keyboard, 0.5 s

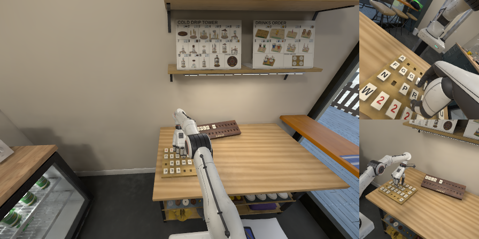R 30 744 632, 0 100 -1, 7 -1 -100, 27, tips 21 33 176, 21 100 178, 9 62 105, -14 57 93, -30 56 85. Base. Camera 805, 0 57 82, 100 0 0

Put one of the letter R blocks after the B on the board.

> d2 f4 w2 x2 thumb 0 0 1 middle -1 0 0 ring 0 -1 0 little 1 0 0
